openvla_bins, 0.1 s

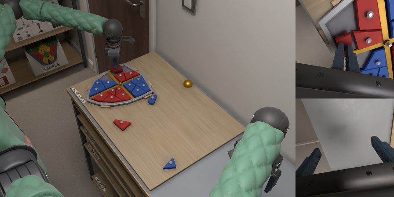R 295 211 940, 1 71 70, -59 -56 58, 110. L -155 -163 1624, 1 71 70, -2 70 -71, 6. Base. Camera 1084, -1 -71 -70

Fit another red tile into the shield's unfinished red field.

128 128 128 128 128 128 255 128 129 128 128 131 132 0 128 128 128
